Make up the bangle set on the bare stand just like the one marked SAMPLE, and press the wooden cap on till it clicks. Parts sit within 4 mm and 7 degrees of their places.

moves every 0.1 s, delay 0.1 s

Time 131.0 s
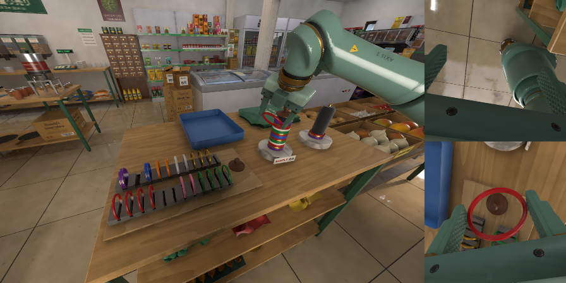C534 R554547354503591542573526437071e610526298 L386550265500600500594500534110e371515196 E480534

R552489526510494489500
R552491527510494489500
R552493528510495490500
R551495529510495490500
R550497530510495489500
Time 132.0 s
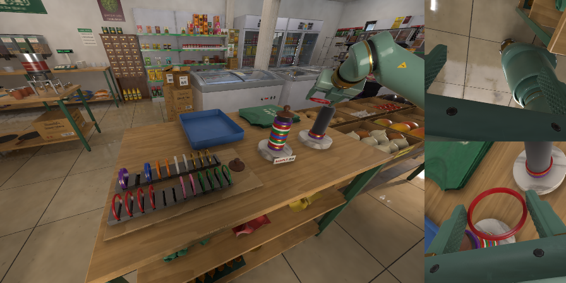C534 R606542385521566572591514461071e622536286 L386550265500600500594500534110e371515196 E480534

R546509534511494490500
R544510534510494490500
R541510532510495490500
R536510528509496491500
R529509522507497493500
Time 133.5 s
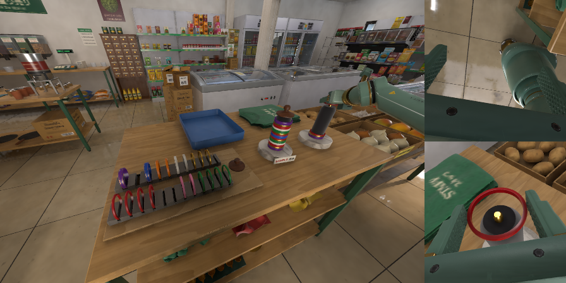C534 R637554408523542588597500475071e621540289 L386549265500600500594500534110e371515196 E480534

R500525499
R499528500
R500532499
R500536499
R500537499
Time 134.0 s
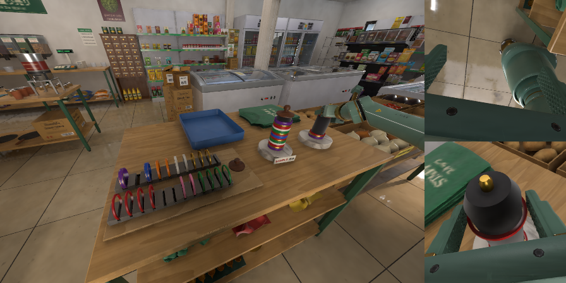C534 R637570408523542588597500475071e621544288 L386549265500600500594500534110e371515196 E480534

R500536500
R500533499
R500530499
R500522499
R499514499500500500517
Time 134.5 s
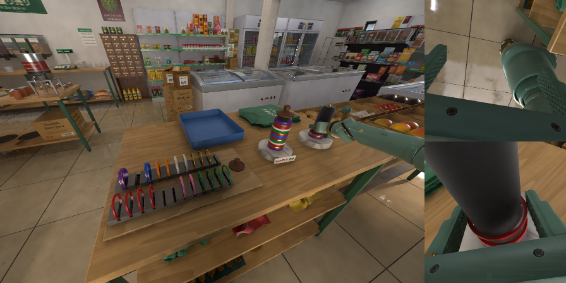C534 R637587408523541588597500475073e620548290 L386549265500600500594500534110e371515196 E480534

R500506499
hold
hold
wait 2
R499497493
R497495485499501501500
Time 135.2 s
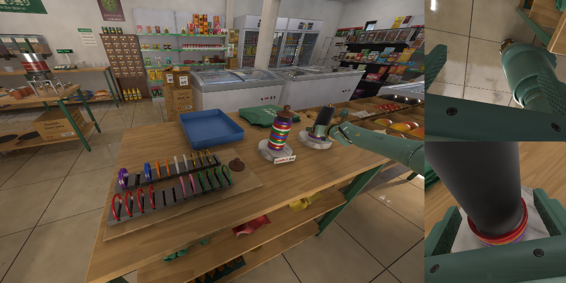C534 R637588408523541588597500475088e620549289 L386549265500600500594500534110e371515196 E480534

R494492475498501502500
R490489466498501502500
R486487457497501503500
R482486453496502505500
R475485453494503507500
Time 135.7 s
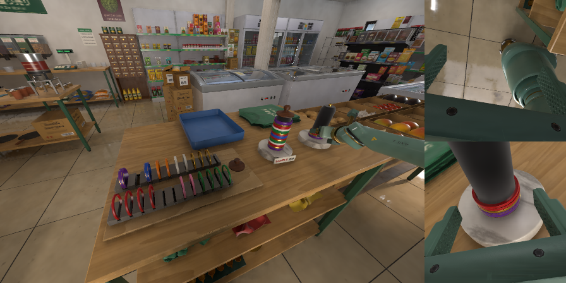C534 R631583391524546586596503472088e630544272 L386549265500600500594500534110e371515196 E480534

R469486457492504508500e510496474
R463487462490505509500e506500485
R458488465488506511500
R454489467488506511500
R452491470488506511500
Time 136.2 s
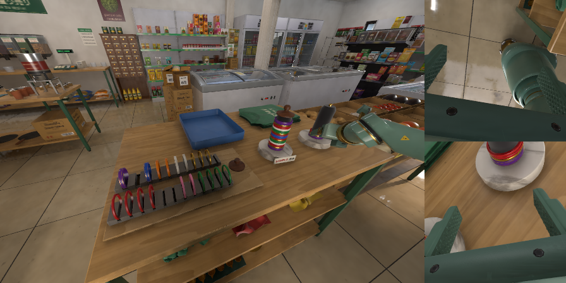C534 R613576370522562575592513462088e633542265 L386549265500600500594500534110e371515197 E480534

R450491474488506512500
R448492476487506512500
R447493478487506512500
R444494480488506512500
R443495483488506512500
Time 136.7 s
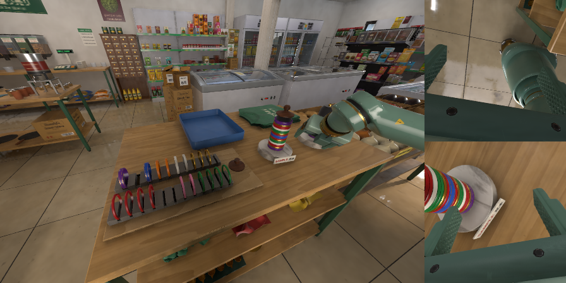C534 R586572357514580558582523448088e627542278 L386549265500600500594500534110e371515196 E480534

R444496486488507512500
R443497488487507512500e473494539
R442497490488506511500
R442497493489505511500
R442499494489506512500
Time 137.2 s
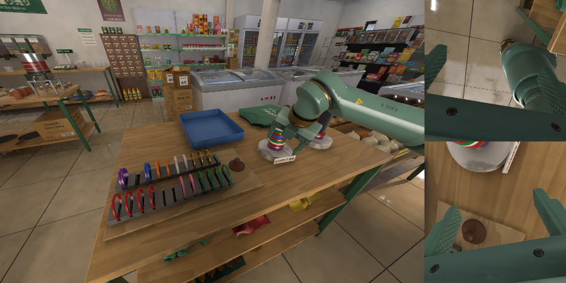C534 R555570350502592539570527434088e613540298 L386549265500600500594500534110e371515196 E480534

R443499496489506511500
R442500497489506511500
R442500498489505512500
R442500499490505512500
R443499500490506511500
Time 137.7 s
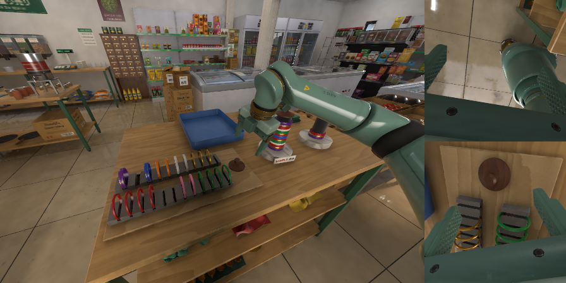C534 R524570349485597520556525421088e592542313 L386550265500600500594500534110e371515196 E480534

R442499500490506511500
R442499500490506511500
R443500500490506512500
R443500500490506512500
R445503501491506511500
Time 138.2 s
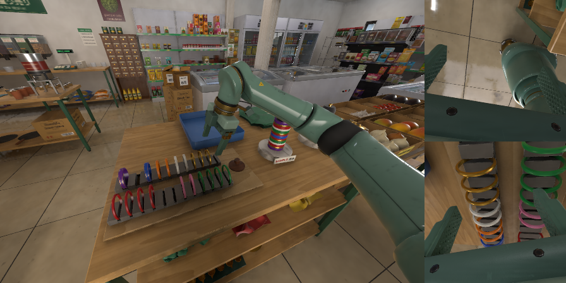C534 R493570349467594503542518411088e568547320 L386549265500600500594500534110e371515196 E480534

R455512502493505509500
R468521502495503507500
R483521503
R494517503500501502500
R500508502
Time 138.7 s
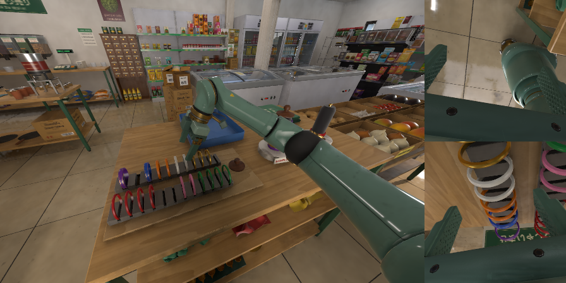C534 R475578351457590496535512407088e557555320 L386550265500600500594500534110e371515196 E480534

hold
R501500500
hold
hold
hold
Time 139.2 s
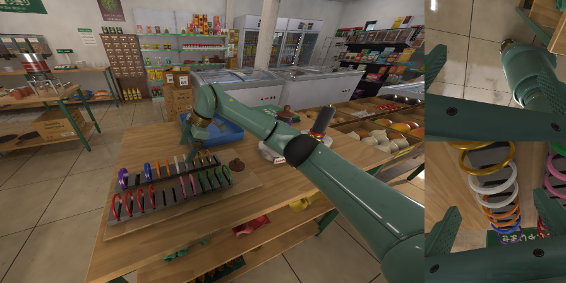C534 R475580351456590496535513407088e558555320 L386550265500600500594500534110e371515196 E480534

hold
R501499500
hold
R501499499
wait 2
R500504500
R500510501
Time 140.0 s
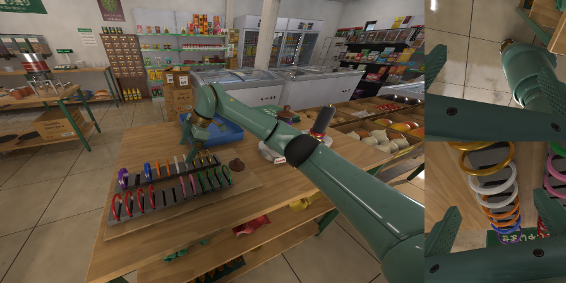C534 R475580351456590496535513407088e558556320 L386550265500600500594500534110e371515196 E480534

R499517501
R499522502
R499525502
R499524502
R499519502
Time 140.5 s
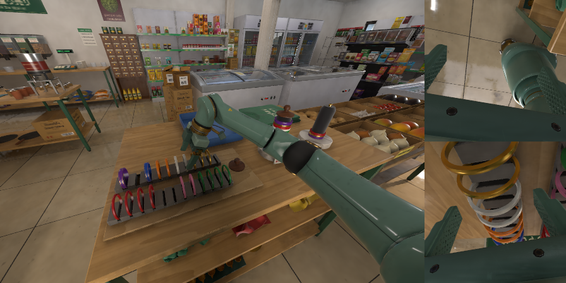C534 R475591352456590496535513407088e558562318 L386550265500600500594500534110e371515196 E480534

R500513501
R500506500
hold
hold
R500499499500500500476
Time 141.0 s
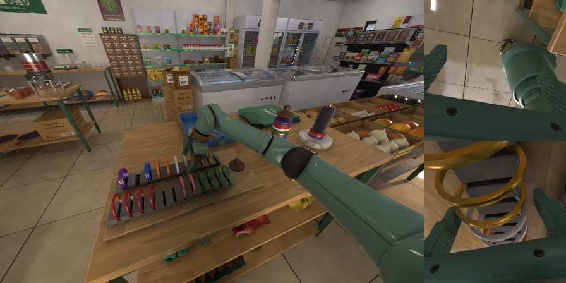C534 R475595353456590496535513407088e558564318 L386549265500600500594500534110e371515196 E480534

hold
hold
hold
R500498500
R500493500
R500485499500500500490
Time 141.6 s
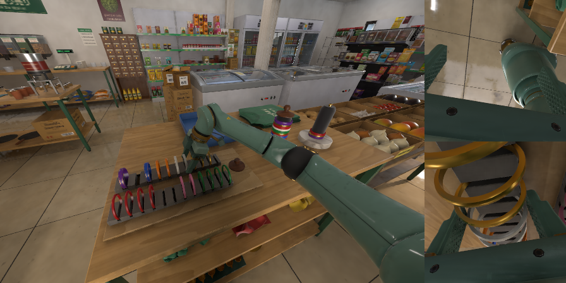C534 R475595353456590496535513407071e557563318 L386550265500600500594500534110e371515196 E480534

R501474498
R504464496
R511457495502499498500
R520454496503498497500
R534462500505496494500
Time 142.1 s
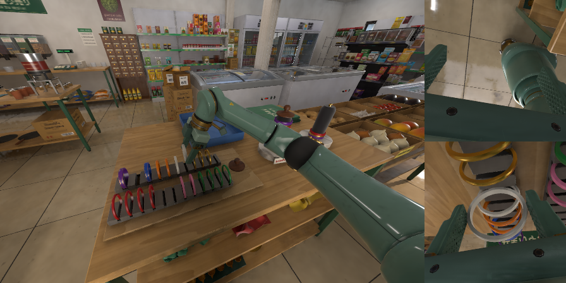C534 R479576351458591498536515408071e561552320 L386550265500600500594500534110e371515196 E480534

R545471504507495492500
R551476506509495491500
R553478507509495490500
R554479508509495489500
R554479508509494489500
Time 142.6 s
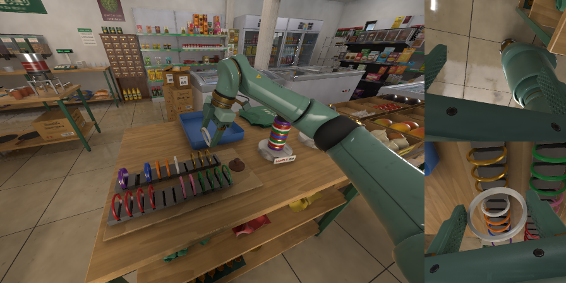C534 R502563353471595508546521414071e578539318 L386550265500600500594500534110e371515196 E480534

R554479508509494490500
R553478508509495490500
R553478508509495490500
R553478507509495490500
R553478508510494490500
